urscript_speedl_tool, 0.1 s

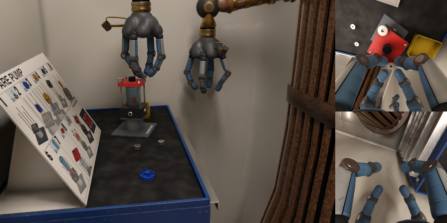R 141 279 1163, 0 100 0, -94 0 33, 66, tips 0 -43 179, 42 0 179, 0 42 179, -42 0 179. L -80 188 1001, 0 100 0, -93 0 38, 27, tips 0 23 179, 23 0 179, 0 -23 179, -23 0 179. Base. Camera 382, -1 31 95, 100 2 0

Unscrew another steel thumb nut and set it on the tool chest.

speedl(in_tool([0.000, 0.000, 0.000, 0.00, 0.00, 0.00]), a=5) # right
rq_move(169) # right
set_thumb([0.000, 0.000, 0.000]) # right
set_index([0.000, 0.000, 0.000]) # right
set_middle([0.000, 0.000, 0.000]) # right
set_ring([0.000, 0.000, 0.000]) # right
speedl(in_tool([0.007, -0.006, 0.017, 0.01, -0.01, 1.89]), a=5) # left
rq_move(231) # left
set_thumb([0.000, 0.000, 0.000]) # left
set_index([0.000, 0.000, 0.000]) # left
set_middle([0.000, 0.000, 0.000]) # left
set_ring([0.000, 0.000, 0.000]) # left
set_base([0.000, 0.000, 0.00])
